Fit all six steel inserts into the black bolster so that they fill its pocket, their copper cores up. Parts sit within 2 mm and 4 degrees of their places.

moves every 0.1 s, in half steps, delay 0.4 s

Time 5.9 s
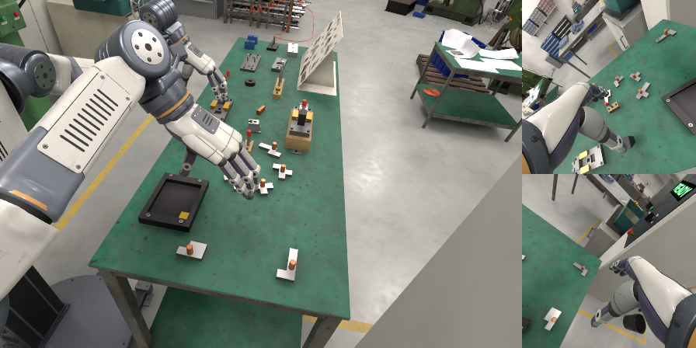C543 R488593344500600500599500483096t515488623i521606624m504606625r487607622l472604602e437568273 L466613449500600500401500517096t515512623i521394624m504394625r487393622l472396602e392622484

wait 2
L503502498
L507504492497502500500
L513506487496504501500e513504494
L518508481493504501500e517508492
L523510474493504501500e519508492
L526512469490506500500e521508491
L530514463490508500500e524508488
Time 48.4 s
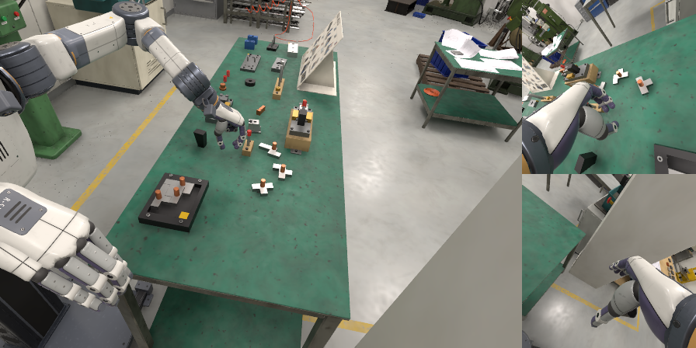C543 R449593299500600500599500483096t515488623i521606624m504606625r487607622l472604602e400567227 L491641433497600497413496451026t515474624i524433625m506433625r490460566l479461559e416579484

L567502559504436499500
L570506562504436499500
L572516565504436499500e569502432
L563538557503440500500
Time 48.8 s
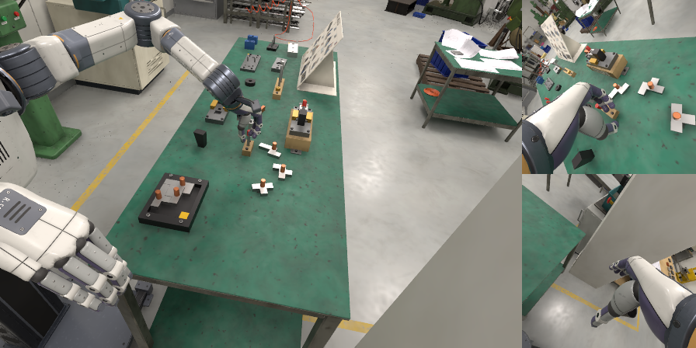C543 R449593299500600500599500483096t515488623i521606624m504606625r487607622l472604602e400568227 L505641445499600498444497417026t515474624i524433625m506433625r490460566l479461559e428578476

L553558547502446499500
L531568529502460499500
L514558514503474500500
L502534503503486500500
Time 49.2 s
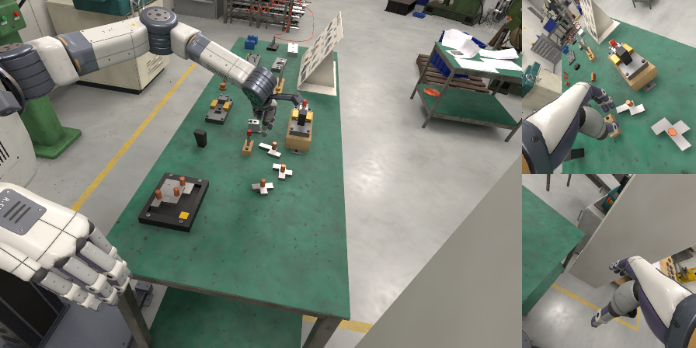C543 R449593299500600500599500483096t515488623i521606624m504606625r487607622l472604602e400567227 L519644458499600499487499401026t515474624i524433625m506433625r490460566l479461559e442579462

L500512500
hold
hold
L502510499t500495500i500504500m500504500
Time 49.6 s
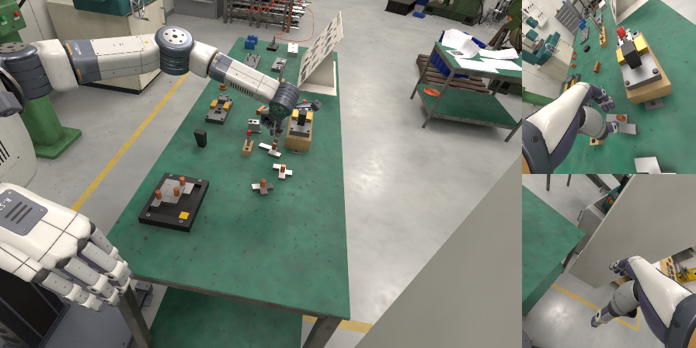C543 R450593299500600500599500483096t515488623i521606624m504606625r487607622l472604602e400567227 L525656464499600500514500401026t515474624i524433625m506433625r490460566l479461559e450587452

L503520500
L503528500t500495500i500504500m500504500
L502526499t500496500i500504500m500504500
L500522500t500496500i500504500m500504500
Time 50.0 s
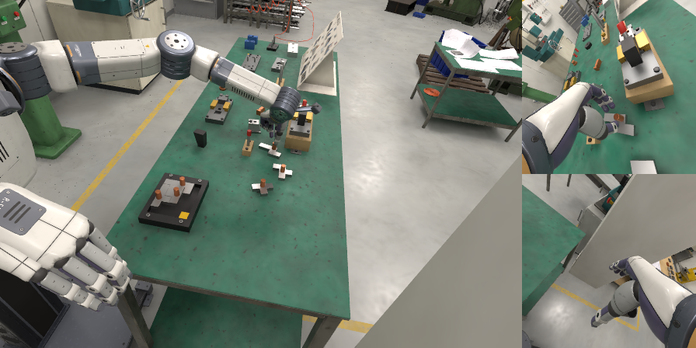C543 R449593299500600500599500483096t515488623i521606624m504606625r487607622l472604602e400567227 L525657464499600500515500401025t515473624i524433625m506433625r490460566l479461559e450588452

L500514500t500496500i500505500m500504500
Lt499500500i500505500m500505500
Lt500501500i500505500m500505500
Lt500495498i499501499m500501499
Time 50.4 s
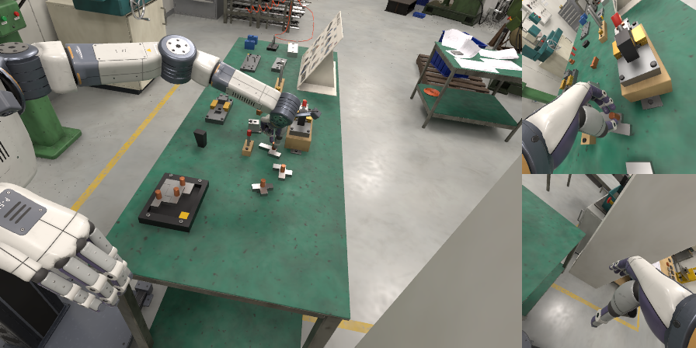C543 R449593299500600500599500483096t515488623i521606624m504606625r487607622l472604602e400567227 L526662463499600500515500401014t515468624i524439625m506438625r490460566l479461559e450591450

Lt501486496i499504498m500503498r500500498l500499498
Lt502478492i498506497m499506496r500500497l500500497
Lt502478492i498509497m499509496l501500497
Lr500500498l502502500
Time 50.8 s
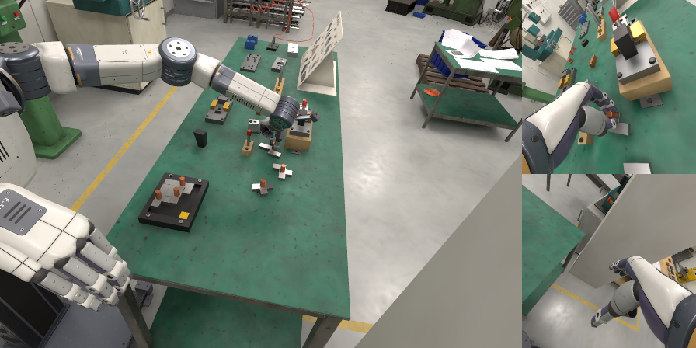C543 R449593299500600500599500483096t515488623i521606624m504606625r487607622l472604602e400567227 L526663464499600500515500401010t515467625i524443626m506442626r490460566l479461559e450591450

Lt502481493i498510496l502502500
Lm500508496
Ll501501501
hold
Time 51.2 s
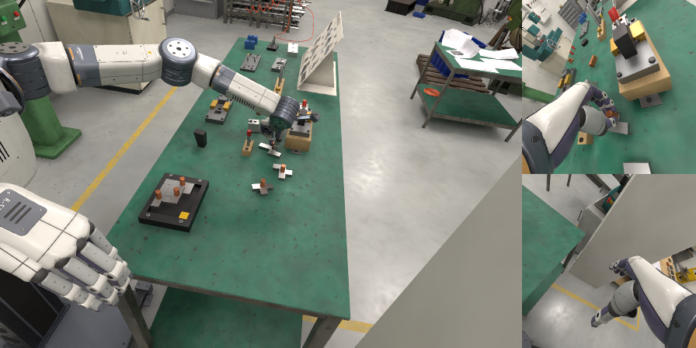C543 R449593299500600500599500483096t515488623i521606624m504606625r487607622l472604602e400567227 L526663463499600500515500401007t515464624i524442625m506442625r490460563l479461557e451591450

Ll501501502
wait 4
L498476501
L497450500499502498500
Re500498500 L496418498499510498500e483450529
L490398490500518500500e478438536
L474394474500526500500
L458410454500532500500
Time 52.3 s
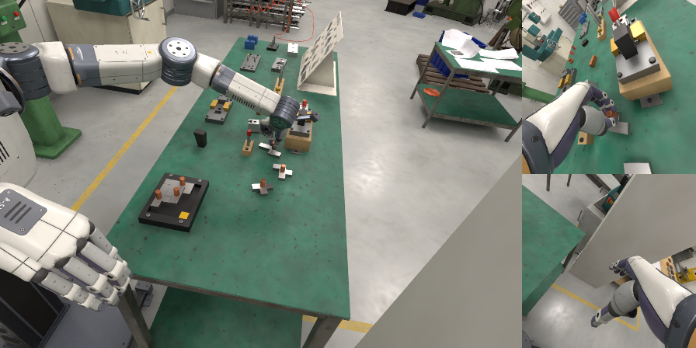C543 R450593299500600500599500483096t515488623i521606624m504606625r487607622l472604602e400567227 L526661464499600500514500401006t515464624i524443625m506442625r490460563l480464559e450589452

L440440435500538500500
L428466422500542500500
L420486416500544503500e457488542
L420496413500544503500e465494533
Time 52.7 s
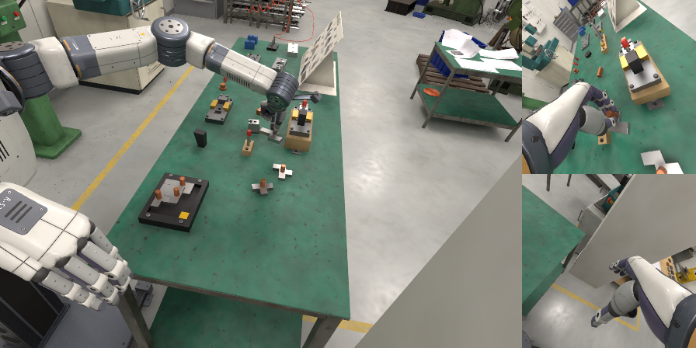C543 R449593299500600500599500483096t515488623i521606624m504606625r487607622l472604602e400567227 L522641460500600500500500400006t515464624i524443625m506442625r490460563l480464559e442577462

L422500412498546501500e472496525
L420500413498546501500e475500523
L421500414498546501500e483498514
L420500413500548503500e489498509
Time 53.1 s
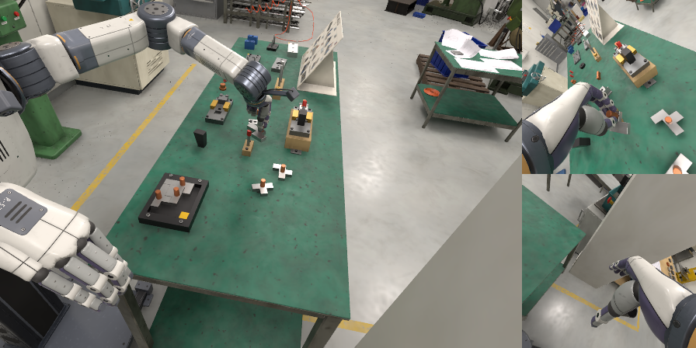C543 R449593300500600500599500483096t515488623i521606624m504606625r487607622l472604602e400567227 L509635446501600501474501403006t515464624i524443625m506442625r490460563l480464559e435575470

L420500413500546503500e497496502
L420500413498544501500e503494498
L423504413498542501500
L423514416498540501500
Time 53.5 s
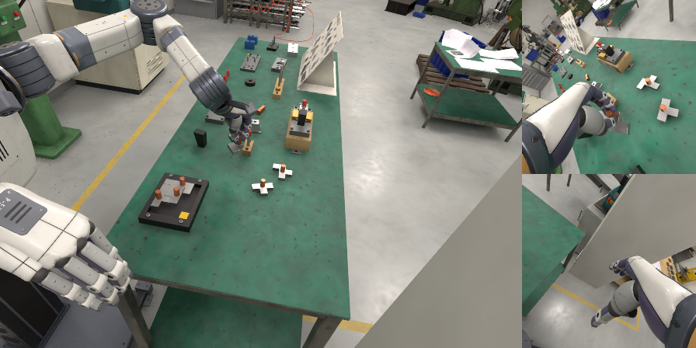C543 R449593300500600500599500483096t515488623i521606624m504606625r487607622l472604602e400567227 L490635426501600500440501420006t515464624i524443625m506442625r490460563l480464559e429574474

L434538427500536503500
L448560442500532503500
L470566465498526501500e521520481
L486556486498516501500e509520493
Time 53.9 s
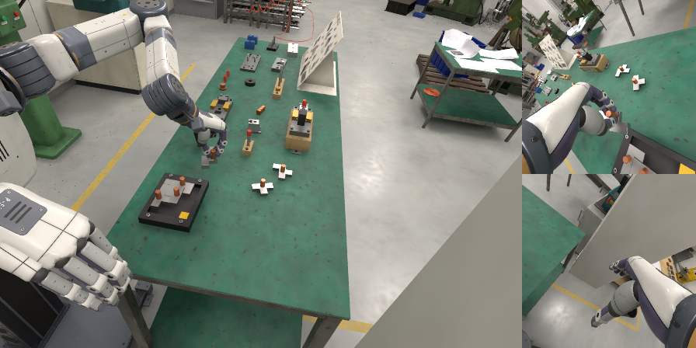C543 R449593299500600500599500483096t515488623i521606624m504606625r487607622l472604602e400567227 L474636408501600500418501443006t515464624i524443625m506442625r490460563l480464559e432574472

L495532497500508500500e505512496
Le502506499
hold
hold
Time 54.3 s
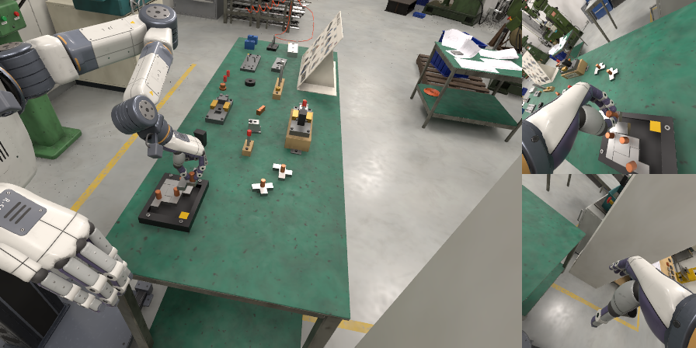C543 R449593299500600500599500483096t515488623i521606624m504606625r487607622l472604602e400567227 L464646398500600500408500460006t515464624i524443625m506442625r490460563l480464559e437577468

L500506497506498501500
L501514494513496500500
L499524493
L499530496504498499500
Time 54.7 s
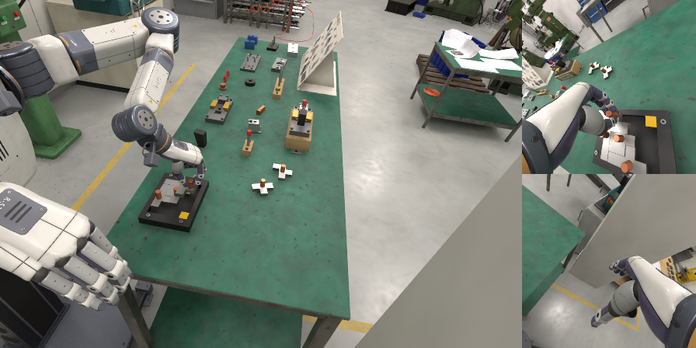C543 R449593299500600500599500483096t515488623i521606624m504606625r487607622l472604602e400567227 L464650397500600500407500463006t515464624i524443625m506442625r490460563l480464559e437579468

L498526501
L498516501
L498508501
L500506500
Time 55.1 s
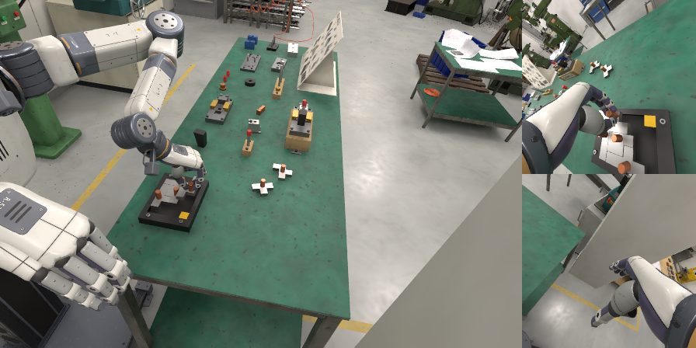C543 R450593299500600500599500483096t515488623i521606624m504606625r487607622l472604602e400567227 L464654397500600506408502462006t515464624i524443625m506442625r490460563l480464559e442581463

L500504500
L500504500
hold
hold
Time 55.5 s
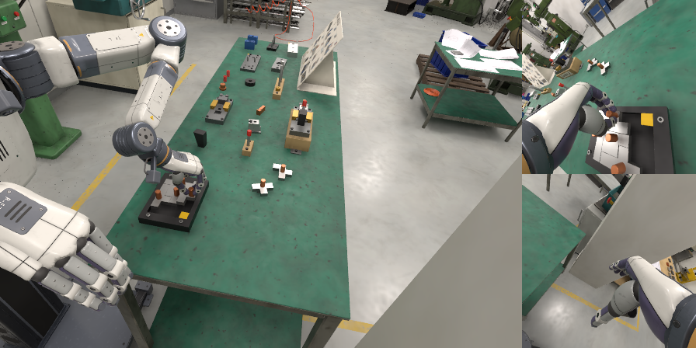C543 R449593300500600500599500483096t515488623i521606624m504606625r487607622l472604602e400567227 L464658397501600506408503461006t515464624i524443625m506442625r490460563l480464559e443583462

hold
L500504500
L498508501
L498510501
